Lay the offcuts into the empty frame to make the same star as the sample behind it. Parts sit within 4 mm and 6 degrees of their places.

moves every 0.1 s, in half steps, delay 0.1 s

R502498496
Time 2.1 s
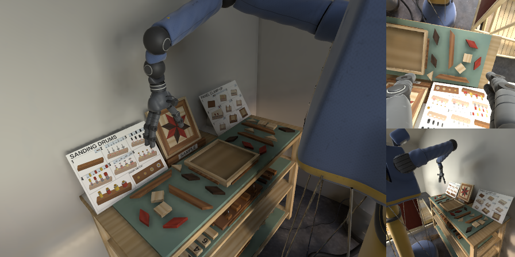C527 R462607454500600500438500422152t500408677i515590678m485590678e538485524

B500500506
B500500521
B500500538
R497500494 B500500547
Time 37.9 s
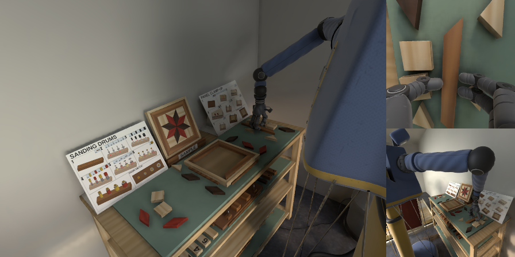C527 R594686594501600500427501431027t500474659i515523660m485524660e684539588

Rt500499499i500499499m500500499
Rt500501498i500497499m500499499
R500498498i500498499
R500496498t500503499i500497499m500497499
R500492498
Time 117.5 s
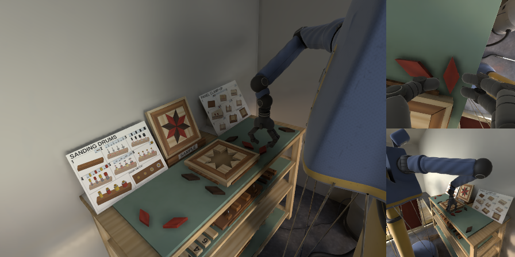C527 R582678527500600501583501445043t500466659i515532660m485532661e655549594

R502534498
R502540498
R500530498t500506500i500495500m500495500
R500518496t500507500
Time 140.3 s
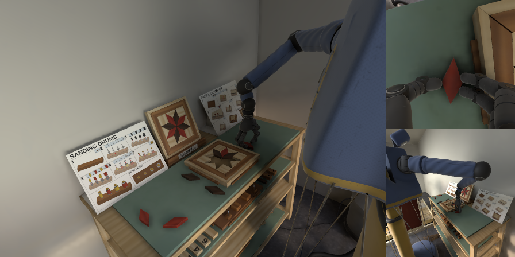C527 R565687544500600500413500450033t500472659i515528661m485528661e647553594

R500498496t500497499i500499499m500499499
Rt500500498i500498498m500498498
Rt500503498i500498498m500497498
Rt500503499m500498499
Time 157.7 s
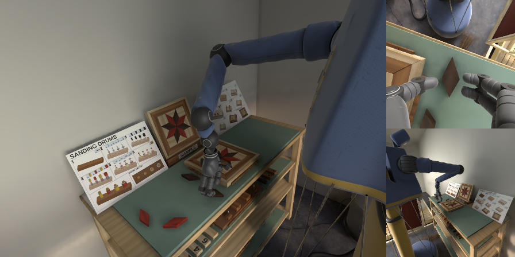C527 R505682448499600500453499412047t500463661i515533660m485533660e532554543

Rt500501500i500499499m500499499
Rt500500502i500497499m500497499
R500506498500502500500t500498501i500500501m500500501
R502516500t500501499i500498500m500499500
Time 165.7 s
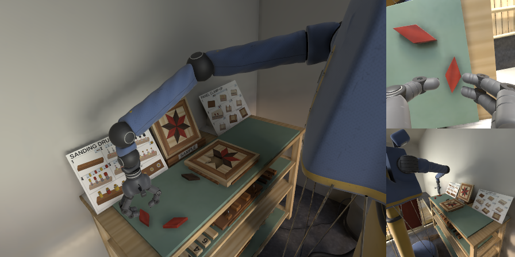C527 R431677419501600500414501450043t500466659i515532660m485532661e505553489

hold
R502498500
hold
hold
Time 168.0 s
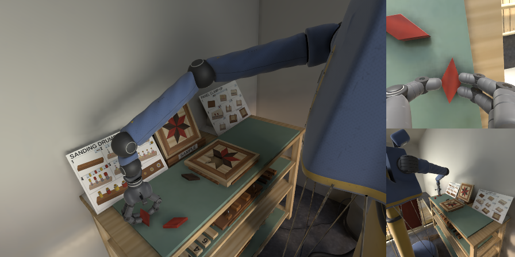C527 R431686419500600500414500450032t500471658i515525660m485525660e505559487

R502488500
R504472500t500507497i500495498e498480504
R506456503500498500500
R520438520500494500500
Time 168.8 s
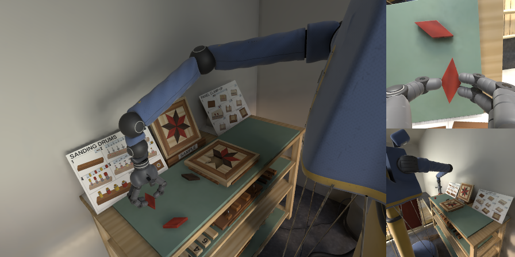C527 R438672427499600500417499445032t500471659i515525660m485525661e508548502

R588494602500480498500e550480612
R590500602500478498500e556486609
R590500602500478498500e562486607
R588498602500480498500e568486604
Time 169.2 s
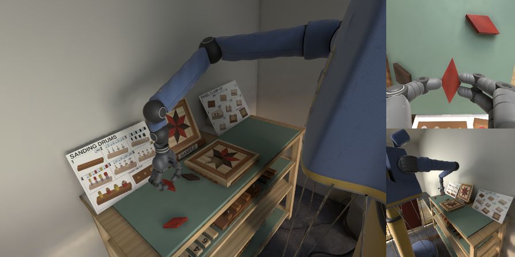C527 R458670451498600500427499431032t500471659i515525660m485525661e519542526

R588498600500480496500e571486598
R588498600500480496500e571484590
R586498601499480494500e576484585
R586500601499480492500e580486583
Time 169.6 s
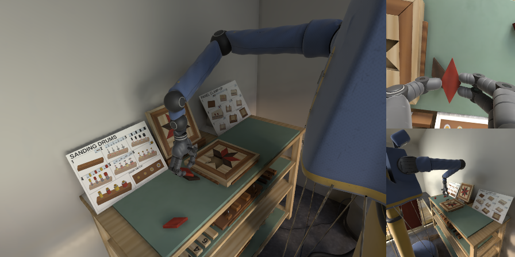C527 R476670473499600500438499421032t500471659i515525660m485525661e534538548

R584498601497480492500e582486579
R587504598497478490500e585492575
R584496601495480490500e589482572
R583510593495482490500e584492563
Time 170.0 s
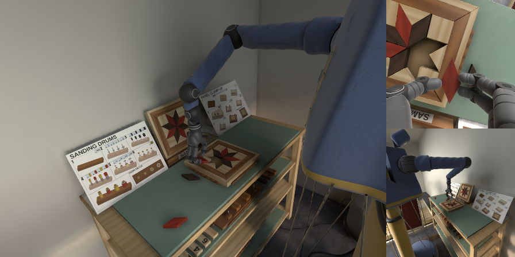C527 R494671495504600498451501413032t500471659i515525660m485525661e552535565

R574512586497482494500
R558520567500486496500
R541520548500490498500
R522516524
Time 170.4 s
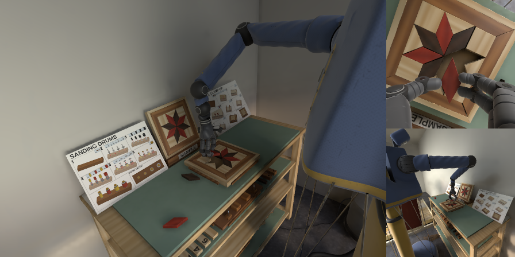C527 R508674511508600496461500408032t500471659i515525660m485525661e569534576

R511510509502498498500
R504504500
hold
hold
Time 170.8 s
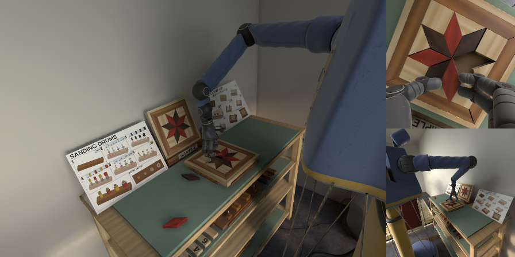C527 R510677514509600497463501407032t500471659i515525660m485525661e572535578

hold
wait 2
R497496494
hold
hold
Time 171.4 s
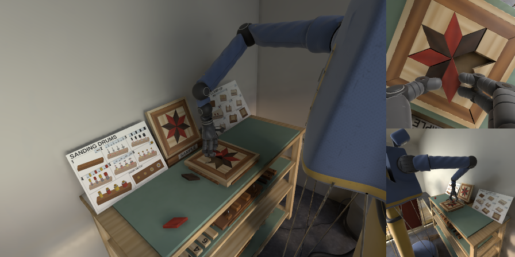C527 R510677514509600497463501407032t500471659i515525660m485525661e572535578

R502498498
hold
hold
R500502498
R500508500
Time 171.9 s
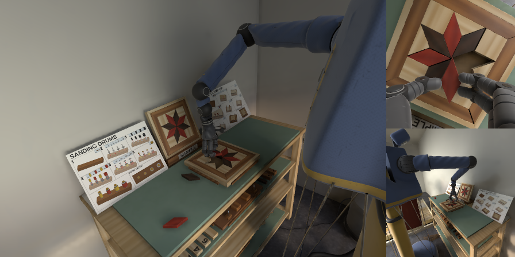C527 R510677514509600497463501407032t500471659i515525660m485525661e572535577

R500512500
R500512498
R494506499
R490502501e494500497
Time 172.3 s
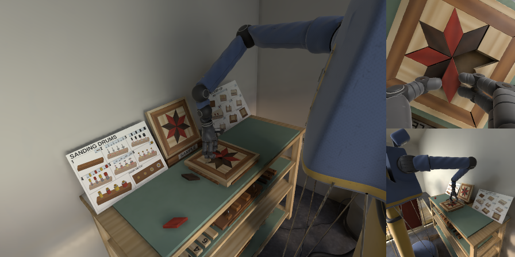C527 R510680514510600497463501407032t500471659i515525660m485525661e571537577

R492502499501500506500
R498506498503500512500
R502504500505500514500
R504506500505500512500t500505497i500496498m500496498
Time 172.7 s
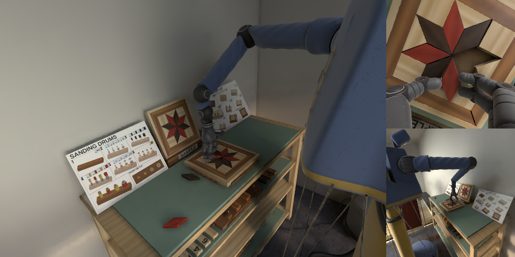C527 R508681515504600498463500407032t500471659i515525660m485525661e572537578

R502504498503500508500t500502499i500498499m500498499
Rt500499500i500501500m500501500
Rt500497500i500502500m500502500
Rt500496500i500504500m500504500
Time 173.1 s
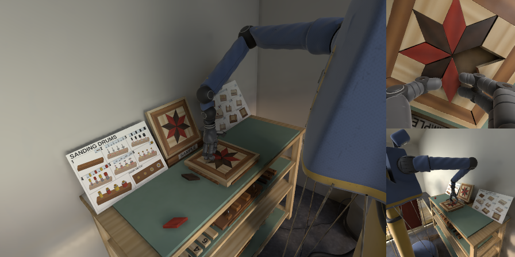C527 R508682515500600500463500407033t500471659i515526660m485525661e574539579

Rt500498500i500504500m500505500
Rm500503500
hold
Rt500501500m500500499
hold
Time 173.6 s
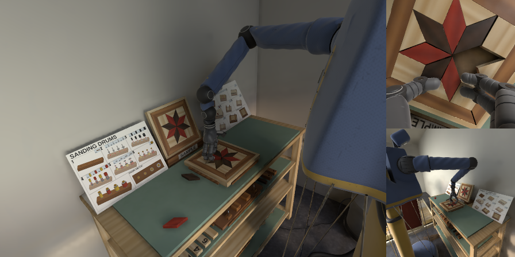C527 R508682515500600500463500407039t500469659i515530661m485530660e574538579

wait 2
R497480494
R493464487t500496500i500504499m500504500
R477446468t500492506i500512511m500513512e477472488
R461442447t500487516i500512516m500512516
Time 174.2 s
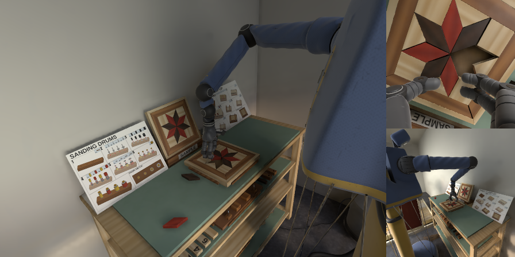C527 R507677513500600500463500407043t500467659i515532661m485532661e574537579

R443454427t500488516m500508513e432478460
R434474414i500504506m500504506e417492445
R427486406498500502500t500496503i500504503m500504503e418506443
R429498408496500502500t500498501e429520448
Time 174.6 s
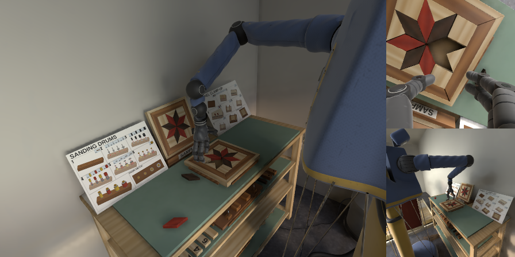C527 R495670498500600500463500407069t500453677i515544676m485545676e560531571

R432496414490500505500t500500499e446522459
R441504421486500505500t500499500e463528469
R454508436488500505500t500500499e474526476
R464504453492500505500t500499500e478522480
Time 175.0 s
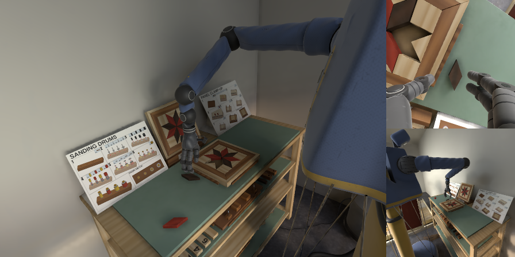C527 R481670481497600493463493407073t500452676i515547678m485547678e548536561

R477506468
R492508483
R495498494
hold
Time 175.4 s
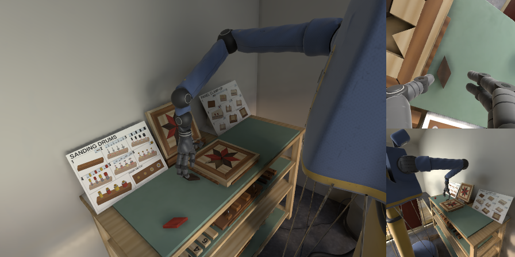C527 R477672475496600491463490408074t500451676i515547678m485547678e544539557

Rt500501500
hold
R502500496
R502514496
R502528498
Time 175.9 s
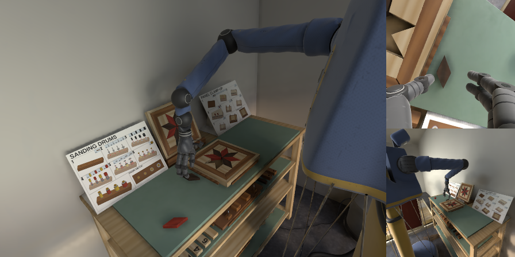C527 R477672475496599491463490408073t500452676i515547678m485547678e544539557

R502534498
R500530498
R502522496
R500512496
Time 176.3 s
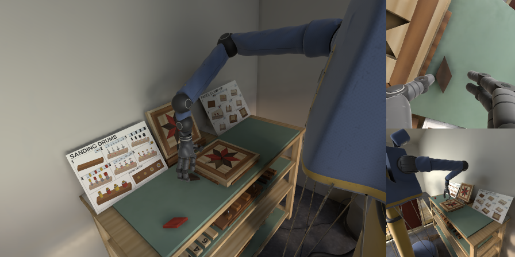C527 R477678475496599491463490408073t500452676i515547678m485547678e543544556

R499504490
R497500484
R494498478e487500487
R492496479t500505494i500495494m500495494
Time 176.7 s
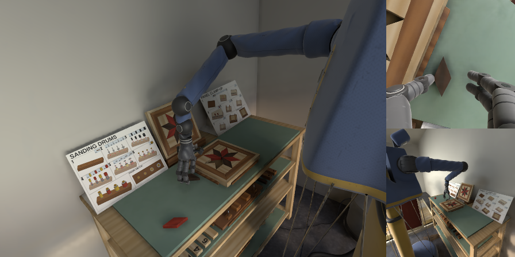C527 R476680474496599491463490408073t500452676i515547678m485547678e542545555

R495486486t500509489i500487482m500487482
R502478498502500500500t500512484i500488484m500488484
R510492517512500497500t500509491i500500499m500501500
R515512529519500492500t500501500i500502504m500502504
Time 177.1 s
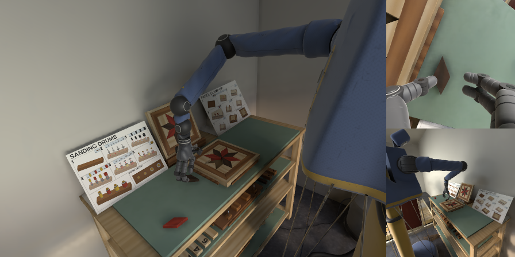C527 R475678472496600491463490407051t500461665i515535663m485535663e541544554

R510518519t500497502i500497497m500497497
R503510506506500497500t500498497i500496493m500496492
Rt500503495m500497495
Rt500501498i500502501m500502501
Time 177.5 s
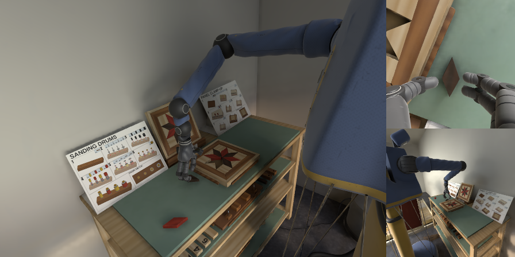C527 R477681476499600500463499407048t500463663i515533662m485533662e538543551

Rt500504497i500498499m500498499
Rt500501500i500501500m500501500
Rt500500502i500498498m500498498
Rt500500501
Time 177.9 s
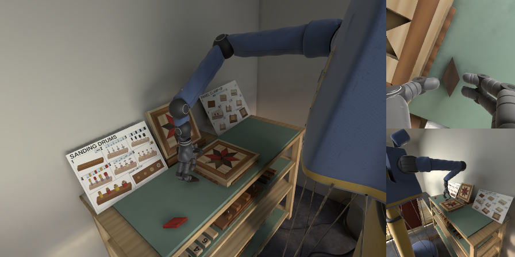C527 R477681476499600500463500407044t500466658i515533661m485533661e537543550

R500504498t500501499i500499500m500499500
R502516498
R502522500
R502520500e498512496
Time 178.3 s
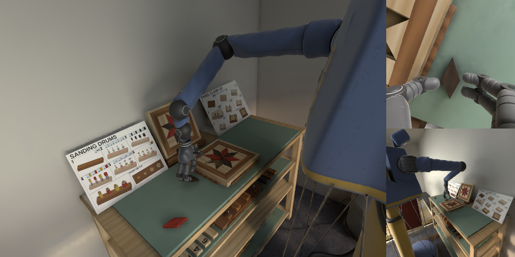C527 R477684476500600500463500407043t500467659i515533660m485533660e537544550

R502512498t500506500i500491500m500491500
R502506496i500489500m500489500
Ri500495500m500495500
Rt500498500i500499500
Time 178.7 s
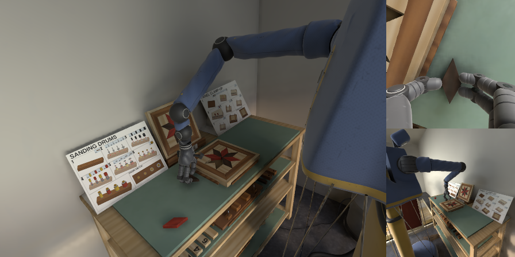C527 R477686476499600500463500407032t500471659i515525661m485526661e537546549

Rt500501498i500499498m500498498
Rt500503498i500496498m500496498
Rt500505498i500495498m500495498
hold
R500494498t500507498i500494498m500494498
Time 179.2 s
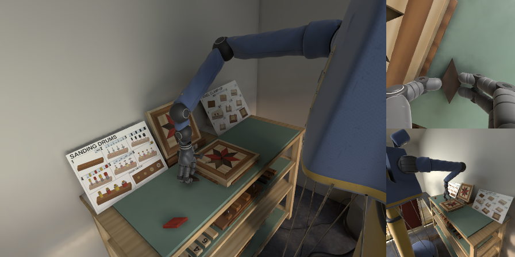C527 R477686477499600500463500407032t500471658i515525660m485525660e537546549

R502482498
R502464498
R511446505500494500500
R524432518502484500500
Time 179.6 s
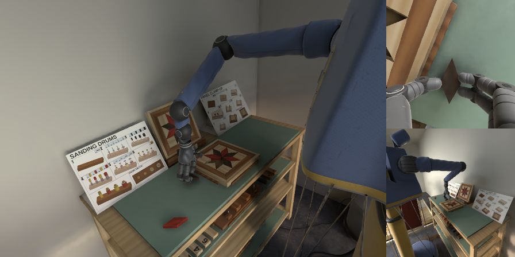C527 R477683477499600500463500407032t500471659i515525660m485525660e537544550

R545436534502470500500e536444539
R563454552500456498500e553448551
R580478563500446496500e561460555
R587494568501442494500e565470556
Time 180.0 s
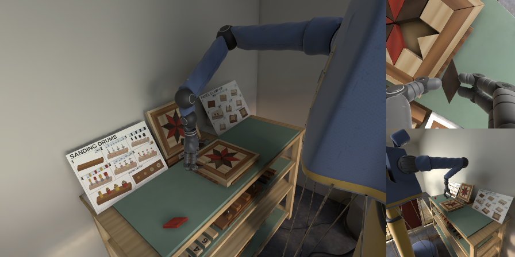C527 R486671484499600501483501401032t500471659i515525660m485525660e545533558

R583504569503444490500e550476540
R574512561503448486500e535480527
R561516547503456486500
R545518534503468490500e522510518
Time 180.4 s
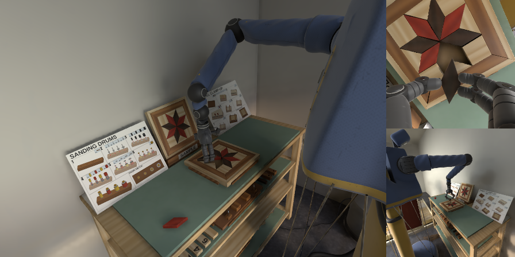C527 R503672498504600502524501403032t500471659i515525660m485525660e556527567

R530520521501480494500e522534516
R517514510e522540516
R506508503e513526511
R500500500502500500500e504514504
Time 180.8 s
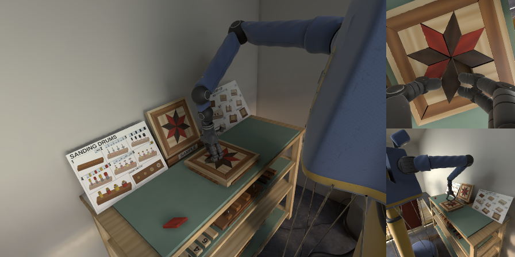C527 R510676504509600504539500408032t500471659i515525660m485525660e560532570

R500500496e500510500
Re502506502
hold
hold
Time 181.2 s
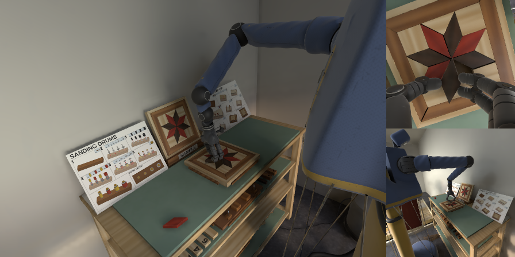C527 R510677504509599505540501408032t500471659i515525660m485525660e561533571

hold
hold
R502498498
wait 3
R500502496
R500508496500498500500
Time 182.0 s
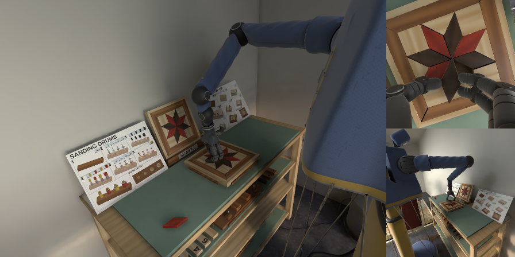C527 R510677505509599505539501408032t500471659i515525660m485525660e561533571

R500512498
R500512498
R495508494
R491504491500500502500
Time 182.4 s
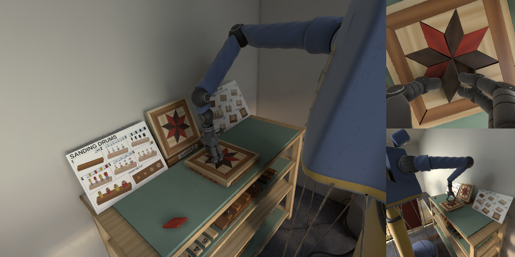C527 R510679505509599505540501408032t500471659i515525660m485525660e560535570

R493502493497500506500
R500504496495500511500
R502506500495500512500
R500506502495500512500t500506498i500496499m500496499
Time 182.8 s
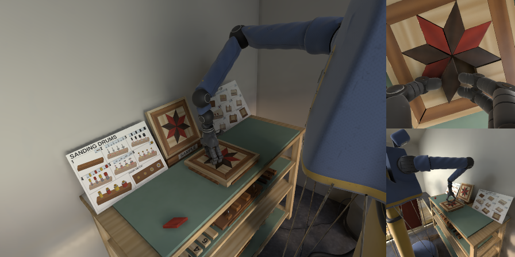C527 R509681504505600503540500408032t500471659i515525660m485525660e562537572

Rt500502499i500499500m500499500
R500500498t500499500i500501500m500501500
Rt500497500i500502500m500502500
Rt500496500i500504500m500504500
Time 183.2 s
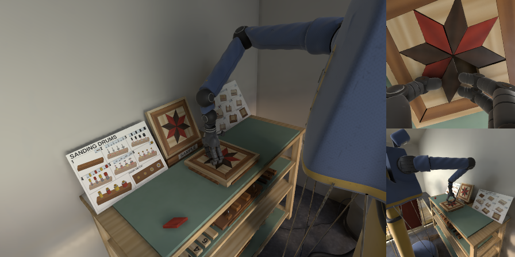C527 R508682504500600500540500409032t500471659i515525660m485525661e566538574

Rm500504500
hold
hold
hold
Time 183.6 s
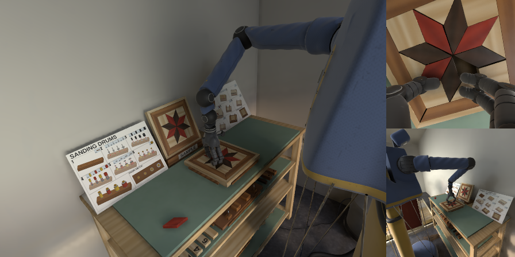C527 R508682504500600500540500408039t500467659i515529661m485529660e567538575

hold
R497488492
R492476481t500499500i500503500m500503500e489486495
R480464454e466480479
R467460423500502500500e440484461
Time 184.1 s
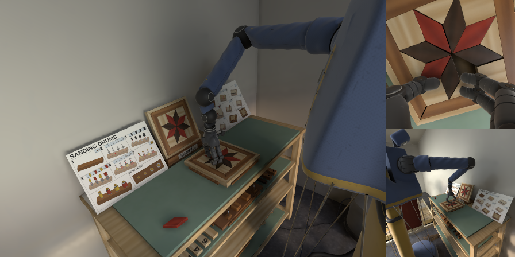C527 R508681503500600500540500408040t500467659i515529661m485529660e566537574

R454470396e420496443
R447484380e407508426
R442490377500502500500e406516418
R444496377500504500500t500501500e410520414
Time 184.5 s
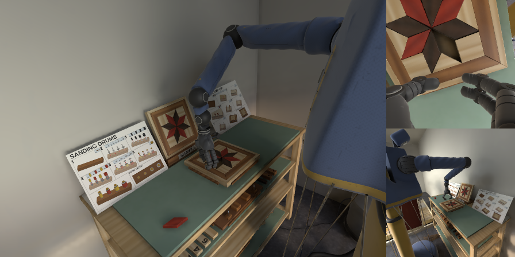C527 R500675487499600500539500408044t500466659i515532661m485532660e549535562

R444498377e413522408
R444498377e417518403
R444496377500502502500
R446500374
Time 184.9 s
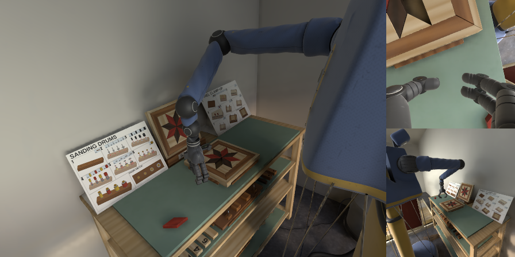C527 R488674461500600500537500407043t500467659i515532661m485532660e530538543

R442496377500502502500
R443500379500502500500e438516391
R445504379500504502500
R449508384
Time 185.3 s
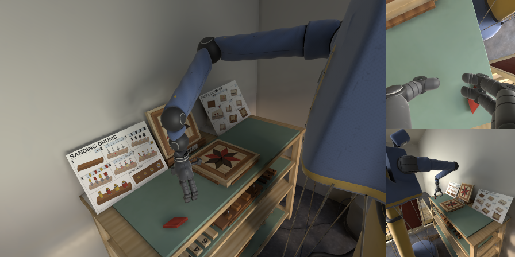C527 R474674432500600500536500407043t500467659i515532661m485532660e516542520

R459510405
R469512429
R482510457
R492506479
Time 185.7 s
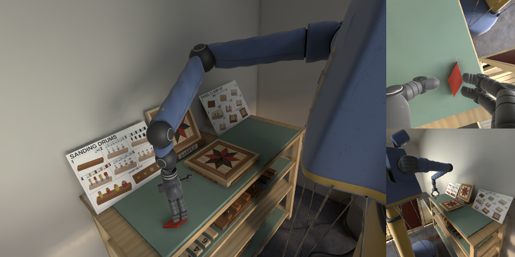C527 R465677412500600501534501406043t500467659i515532661m485532660e508547501

R497502494
hold
hold
hold
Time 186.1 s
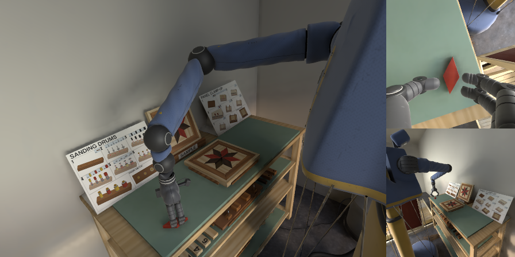C527 R464678409499600501535501406043t500467659i515532661m485532660e507548498

hold
hold
R502496500
Re500496500
hold
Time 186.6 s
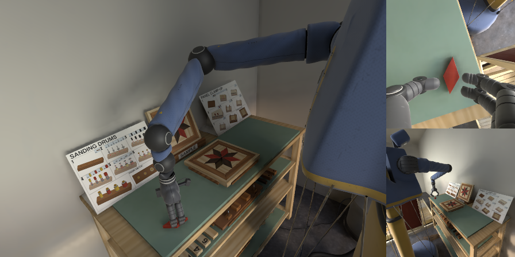C527 R464678410499600501535501406043t500467659i515532661m485532660e507548499

hold
hold
R502518498
R502536498
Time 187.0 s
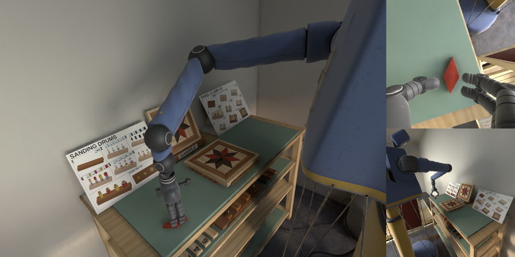C527 R464678410499600500535501406043t500467659i515532661m485532660e507547498

R502542500
R500532500500502500500t500505500i500495500m500495500
R502520498t500506500m500489500
Ri500494500m500495500
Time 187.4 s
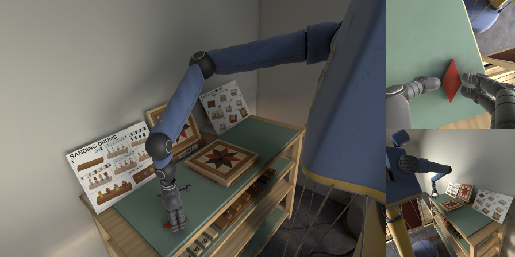C527 R464686410500600500534501406038t500469659i515529661m485530660e507553497

Rt500503500i500494500m500494500
Rt500498499i500499499m500498499
R502500498t500500498i500499498m500496498
Rt500503497i500497498m500495497
Rt500506498i500496499m500495498
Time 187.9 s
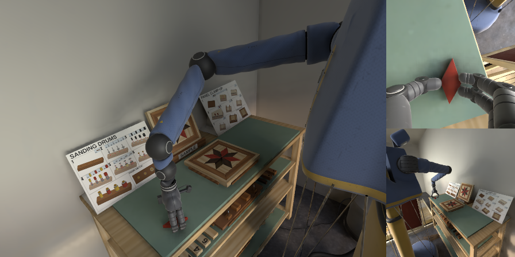C527 R464687410499600500534501406033t500470658i515525660m485525661e507554497

Ri500497499
R502496500t500507498i500495499m500494498
R502494498t500506498
R502482498t500505499i500496499m500495499
R502464500m500495498
